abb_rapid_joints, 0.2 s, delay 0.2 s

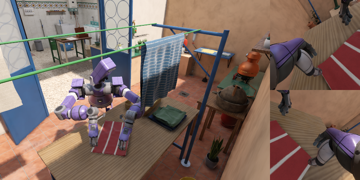R joints 119 21 -71 93 46 -92 66, 628 -11 89, 5 0 -100, 100 -2 5, 49, tips 15 15 125, 21 79 125, 4 79 126, -12 80 122. L joints 117 41 -65 78 76 -67 3, 683 179 89, 4 -2 -100, -86 51 -5, 49, tips 15 -15 125, 21 -78 125, 4 -79 126, -13 -79 121. Torso joints 261. Base. Camera 1461 102 995, -85 16 -50, 17 99 4
T_ROB_R: MoveAbsJ [119.1,20.6,-71.2,93.4,46.4,-91.6,65.9], vmax, fine, tool0;
T_ROB_R: g_MoveTo 49.3;
T_ROB_R: Set_thumb [14.6,14.8,124.6];
T_ROB_R: Set_index [21.4,78.8,125.4];
T_ROB_R: Set_middle [3.6,79.3,125.8];
T_ROB_R: Set_ring [-12.4,79.6,121.7];
T_ROB_L: MoveAbsJ [117.2,41.1,-64.9,77.8,76.5,-67.2,3.0], vmax, fine, tool0;
T_ROB_L: g_MoveTo 48.6;
T_ROB_L: Set_thumb [15.2,-15.0,124.6];
T_ROB_L: Set_index [21.5,-78.3,125.4];
T_ROB_L: Set_middle [3.9,-78.7,125.8];
T_ROB_L: Set_ring [-12.7,-79.1,121.5];
Set_torso [261.0];
Set_base [0.0,0.0,0.0];

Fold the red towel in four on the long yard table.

T_ROB_R: MoveAbsJ [116.6,18.3,-72.3,88.9,44.6,-91.0,67.5], vmax, fine, tool0;
T_ROB_R: g_MoveTo 43.0;
T_ROB_R: Set_thumb [14.7,17.6,124.6];
T_ROB_R: Set_index [21.4,76.0,125.5];
T_ROB_R: Set_middle [3.7,76.8,124.8];
T_ROB_R: Set_ring [-12.4,77.6,121.7];
T_ROB_L: MoveAbsJ [115.0,39.0,-66.2,75.2,73.3,-65.9,5.8], vmax, fine, tool0;
T_ROB_L: g_MoveTo 44.6;
T_ROB_L: Set_thumb [15.3,-17.6,124.6];
T_ROB_L: Set_index [21.5,-76.3,125.4];
T_ROB_L: Set_middle [3.9,-76.0,125.8];
T_ROB_L: Set_ring [-12.7,-77.1,121.5];
Set_base [-0.1,0.0,0.0];
